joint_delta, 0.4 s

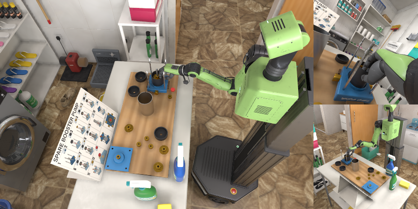R joints 1 13 120 -55 18, 553 -219 114, 50 0 -86, 86 -15 50, 11, tips 14 34 124, 23 60 125, 7 60 125, -10 42 61. Torso joints 731. Base. Camera 283 620 1169, 20 -50 -84, -96 -27 -7

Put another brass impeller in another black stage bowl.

R502500504494500502t501498501i500501500m500500500r500498504 B500500500
